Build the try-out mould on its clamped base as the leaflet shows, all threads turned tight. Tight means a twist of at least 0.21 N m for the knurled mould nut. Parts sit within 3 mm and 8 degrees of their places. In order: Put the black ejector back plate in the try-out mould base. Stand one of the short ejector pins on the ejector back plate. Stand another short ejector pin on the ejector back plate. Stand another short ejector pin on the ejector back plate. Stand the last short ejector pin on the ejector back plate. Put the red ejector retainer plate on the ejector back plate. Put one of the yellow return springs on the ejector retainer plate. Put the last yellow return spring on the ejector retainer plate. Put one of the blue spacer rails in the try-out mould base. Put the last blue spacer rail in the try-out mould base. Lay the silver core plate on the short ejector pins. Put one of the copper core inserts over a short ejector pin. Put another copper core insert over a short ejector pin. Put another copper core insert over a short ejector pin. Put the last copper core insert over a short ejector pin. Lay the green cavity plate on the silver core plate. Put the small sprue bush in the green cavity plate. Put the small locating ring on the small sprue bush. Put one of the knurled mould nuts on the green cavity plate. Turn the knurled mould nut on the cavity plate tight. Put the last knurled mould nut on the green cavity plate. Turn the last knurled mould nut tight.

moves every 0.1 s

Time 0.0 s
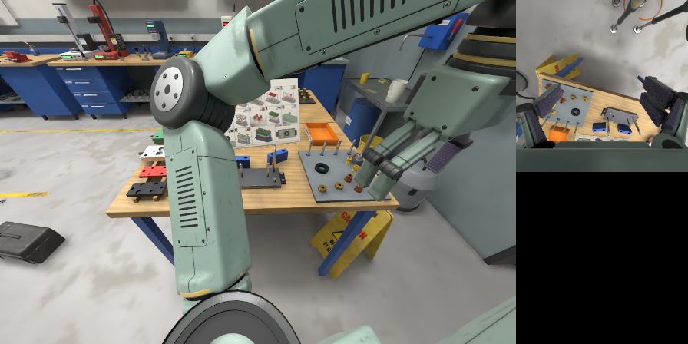C542 R554546299500600500405500467120e476525318

R500500500500500500460
R492503503500498500460
R479508508500495500460
R464513514500491500462
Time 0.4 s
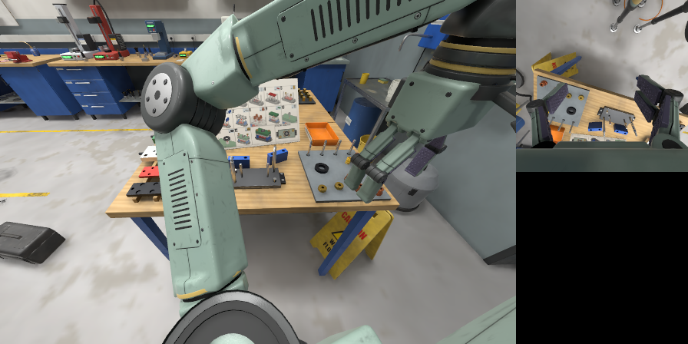C542 R549548301500600500407500463102e472527319

R454515517500489500500
R449517518500488500500
R447518519500488500500
R448518519500488501500e448523481
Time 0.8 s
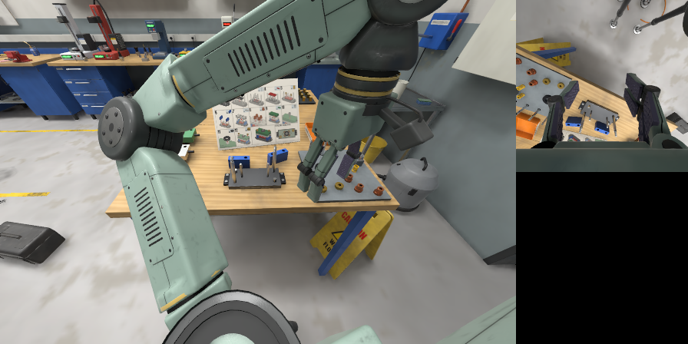C542 R528555309501600500415501448076e452537316

R447518520500487501500e447518471
R447518519500487501500e449515465
R447518519500487501500e450511456
R448518519500488501500e456501446
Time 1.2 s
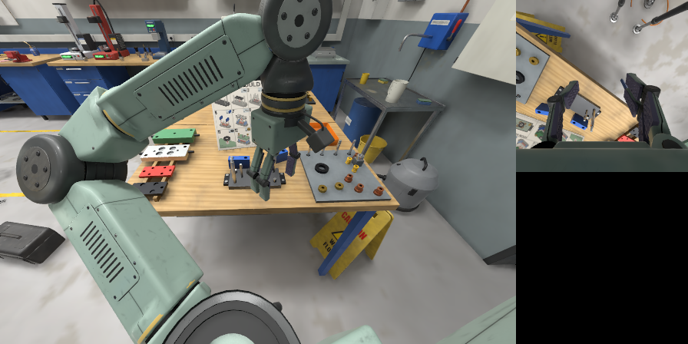C542 R506563317500600500426500433076e430544302

R448517519500488501500e462494438
R448517519500488501500e470495443
R448517519500488500500e477498448
R449518520500488500500e481506460
